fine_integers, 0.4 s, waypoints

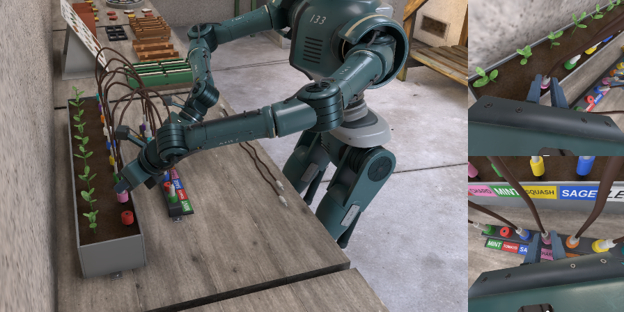R 554 48 66, 67 24 -70, 34 -94 0, 19. L 679 261 135, 47 -52 -72, -74 -67 0, 19. Base. Camera 729 1196 744, -27 -82 -51, -95 31 0
55360,4844,6639,-27397,-4860,-11424,1946,67938,26066,13487,24284,-10774,9904,1860,0,0,0

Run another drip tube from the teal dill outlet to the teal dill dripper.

53868,4232,7376,-27438,-4930,-11321,1946,66831,27367,14553,24290,-10772,9874,1858,-5,-4,-1
